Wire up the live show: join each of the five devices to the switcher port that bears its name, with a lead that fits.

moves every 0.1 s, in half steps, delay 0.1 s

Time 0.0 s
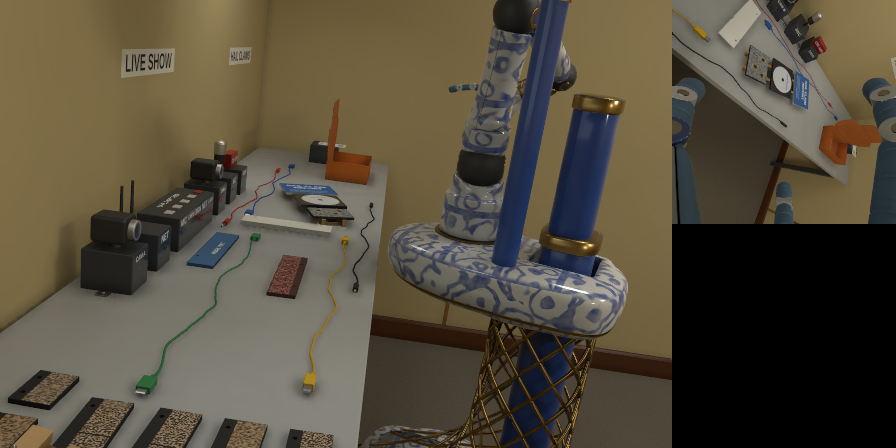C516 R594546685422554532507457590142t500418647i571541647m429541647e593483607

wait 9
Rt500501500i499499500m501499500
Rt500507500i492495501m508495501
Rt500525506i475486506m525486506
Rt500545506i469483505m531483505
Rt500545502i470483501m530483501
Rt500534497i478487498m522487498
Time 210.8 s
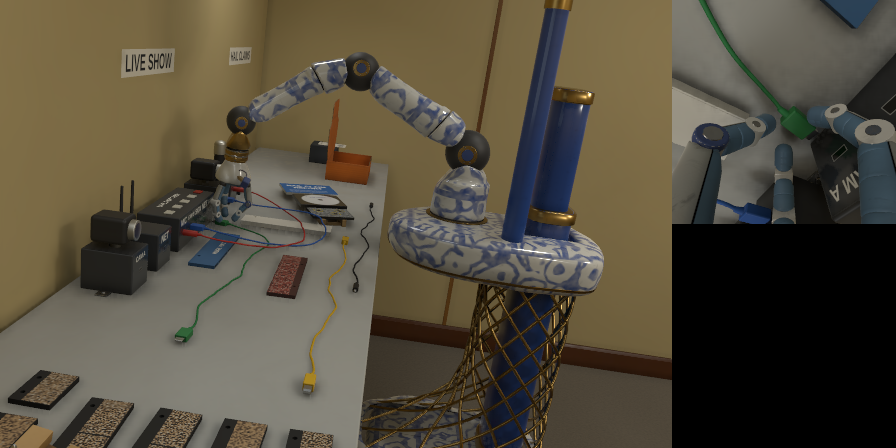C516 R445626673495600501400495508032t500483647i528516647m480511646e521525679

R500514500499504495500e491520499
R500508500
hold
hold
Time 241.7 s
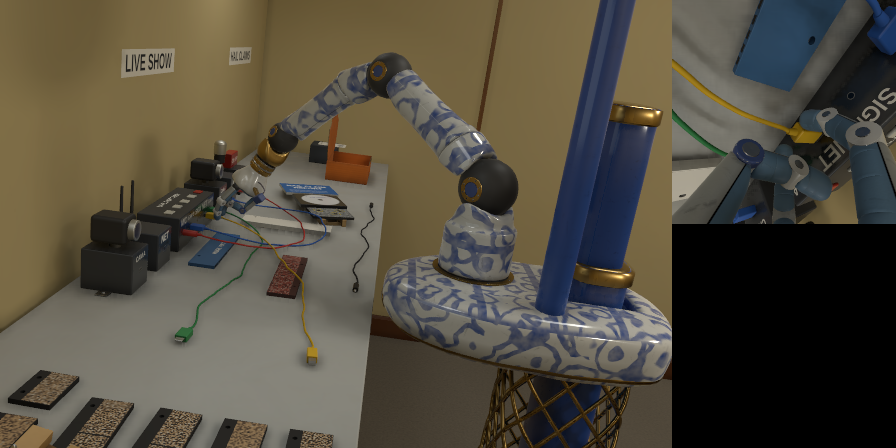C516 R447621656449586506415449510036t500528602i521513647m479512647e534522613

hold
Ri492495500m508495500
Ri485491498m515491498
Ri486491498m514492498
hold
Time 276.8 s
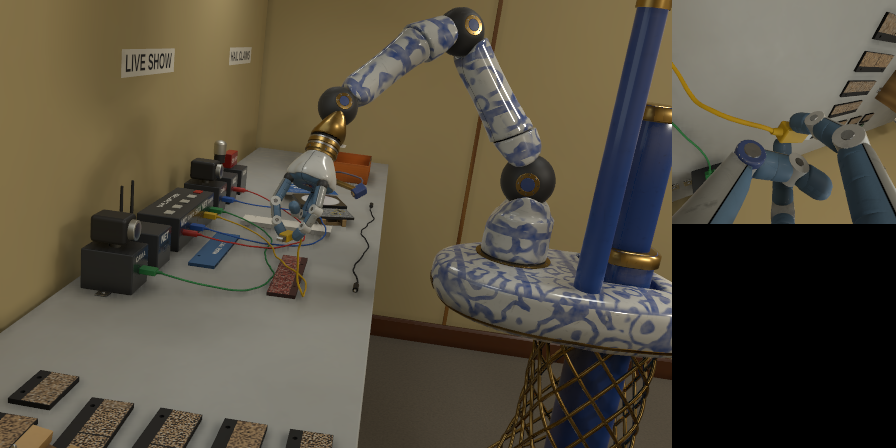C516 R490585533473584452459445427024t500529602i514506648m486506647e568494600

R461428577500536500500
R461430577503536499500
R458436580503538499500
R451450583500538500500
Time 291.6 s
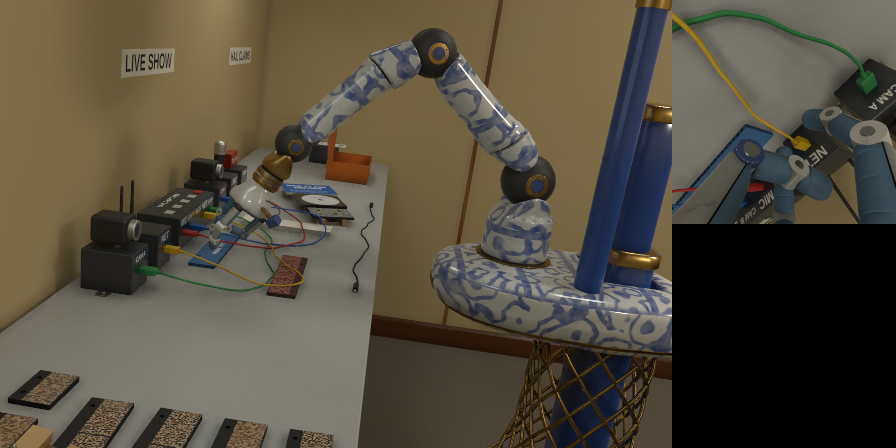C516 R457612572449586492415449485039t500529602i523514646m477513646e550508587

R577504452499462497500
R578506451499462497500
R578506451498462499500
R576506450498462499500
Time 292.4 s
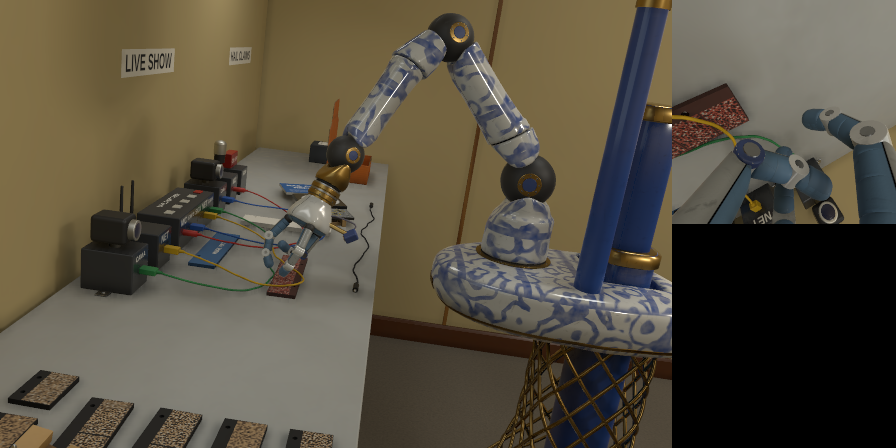C516 R490614550462586467435450443039t500529602i523514646m477513646e560499599

R575504451498462499500
R576504450498462499500
R576506450501462498500
R575506451501462498500
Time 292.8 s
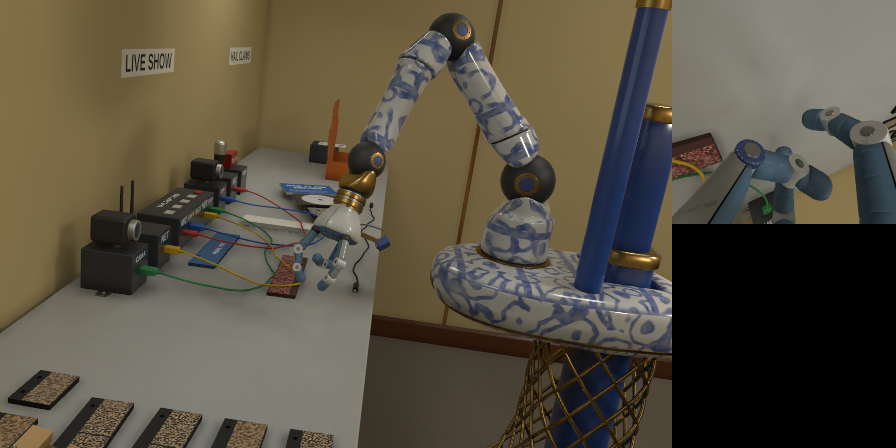C516 R507615540472586458453450427039t500529602i523514646m477513646e561499603

R576506450498462499500
R576506450498462499500
R573506450499462497500
R572506452499464497500
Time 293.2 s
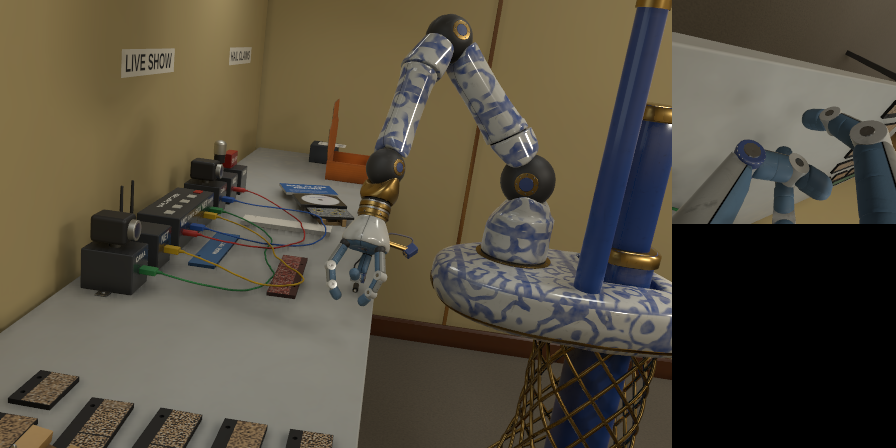C516 R523616529485587452475450417039t500529602i523514646m477513646e560500603

R560504461500472500500
R545502471500480500500
R526502483
R508502495498496499500
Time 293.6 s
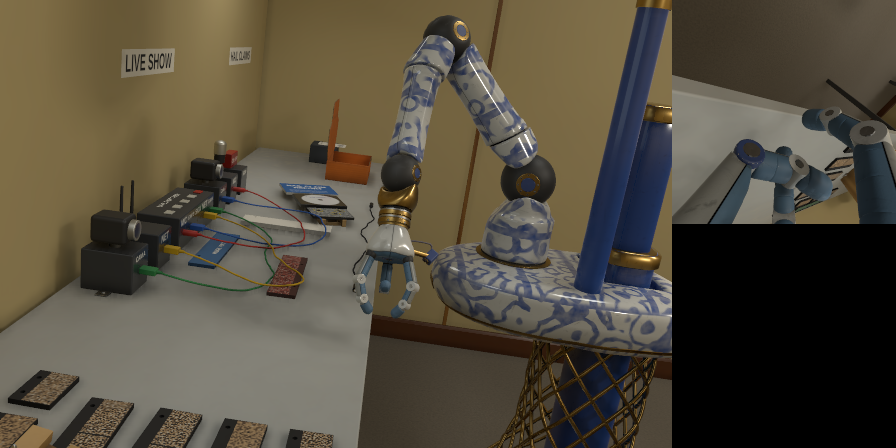C516 R535617521494587451491450414039t500529602i523514646m477513646e558501600

R500500500
hold
hold
B501494500
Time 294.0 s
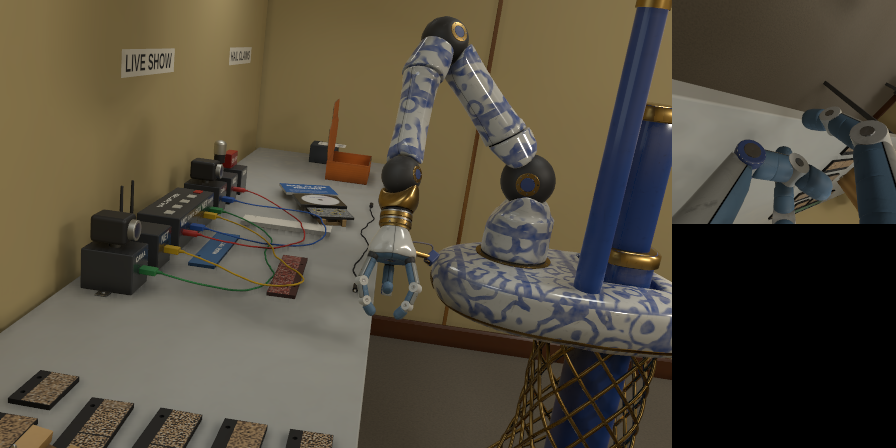C516 R535617520494586450492450414039t500529602i523514646m477513646e558501601

B504483500
B507470500
R500498504 B509459499
B511450499
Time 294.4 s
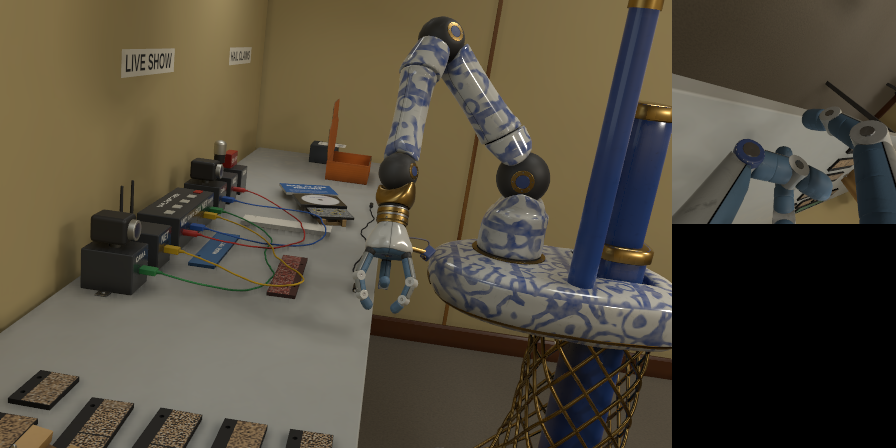C516 R534617529494587450491450414039t500529602i523514646m477513646e557501607

B513442500
B514438500
B514436500
B513437499
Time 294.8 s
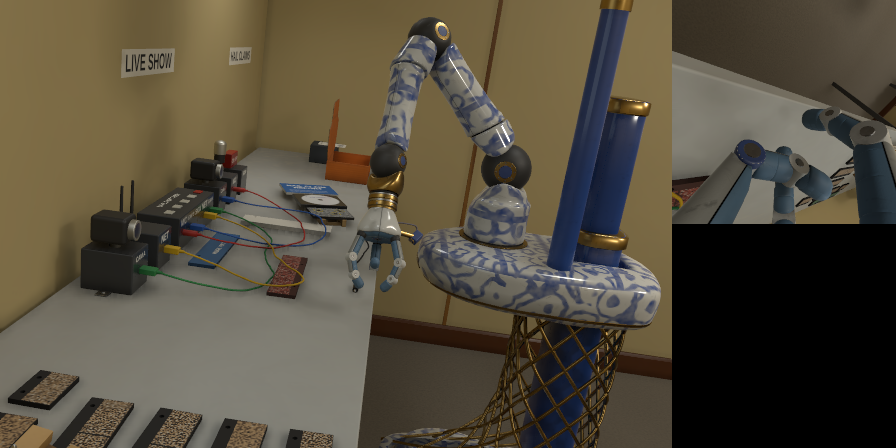C516 R531617555494586450491450414039t500529602i523514646m477513646e554501631

B513440499
B512446499
B510454500
B508464500
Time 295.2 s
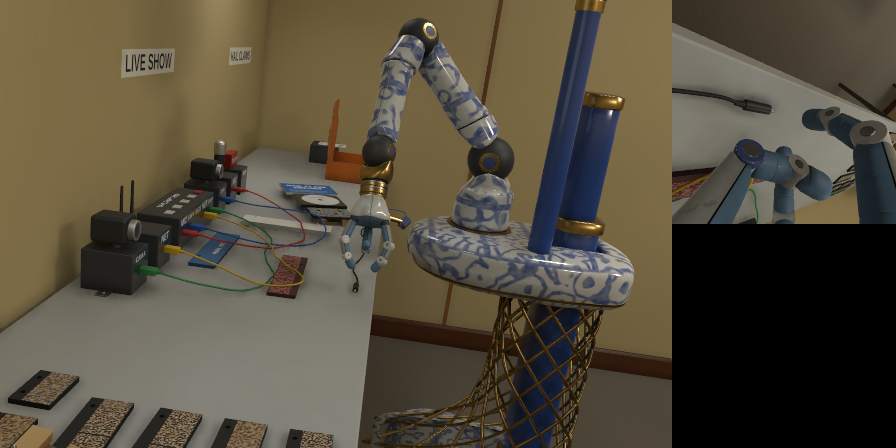C516 R528617580494586450491450414039t500529602i523514646m477513646e551501658

B506476500
B503488500
hold
hold
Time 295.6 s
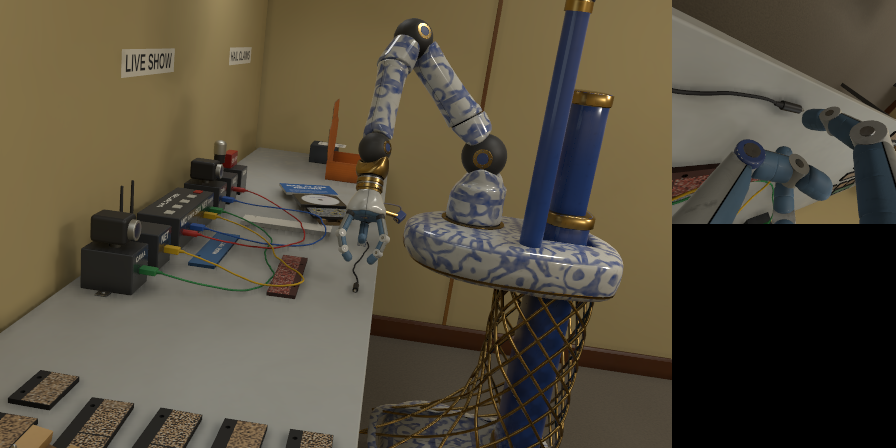C516 R527617589494586450491450414039t500529602i523514646m477513646e550501669

hold
hold
hold
R500508496513500498500t500496505i506503500m494504500
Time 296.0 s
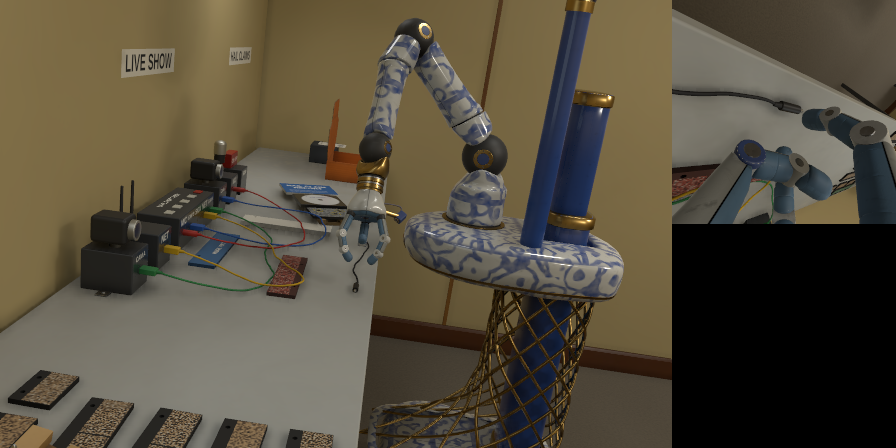C516 R527617589494586450491450414039t500529602i523514646m477513646e550501669

R498516492525500496500t500471524i509505493m491506493
R497518489533500496500t500453529i503502486m497502486
R496516491536502498500i500500488
R497516489536502498500i495497493m505497493
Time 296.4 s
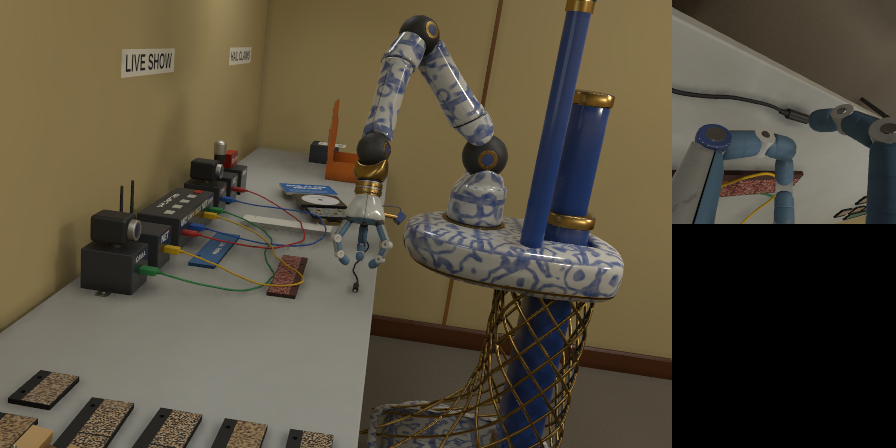C516 R527621588497594466490466406031t500493629i527516636m473516636e552500658

R498518487536500498500t500489502i492495498m508495498
R496520491537500496500i491495500m509494500
R497520494537500496500t500497500i496497500m504497500
R498518492536500498500t500503500i500500499m500500499
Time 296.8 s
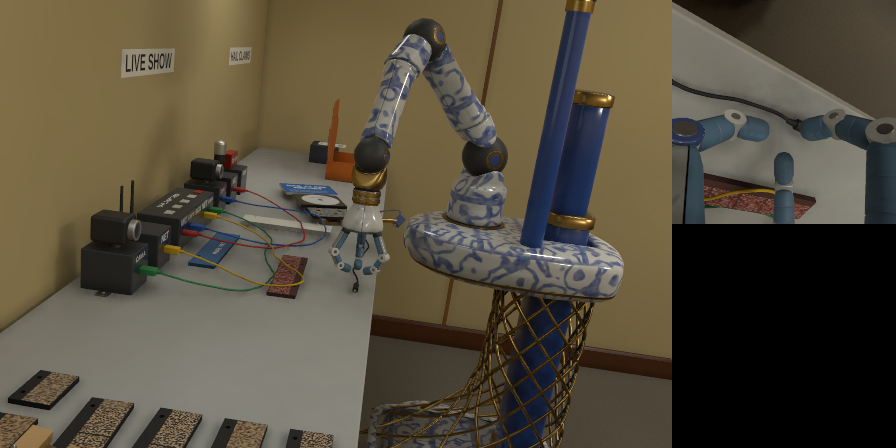C516 R527626586500600495489495401029t500477633i519511633m481511633e552503638

R500518493536500498500t500509497i496498496m504498496
R499520495532502498500t500501500i498499500m502499500
R499520497526502499500t500502498i495497498m506497498
R501520498516500500500t500508495i487492492m513492492
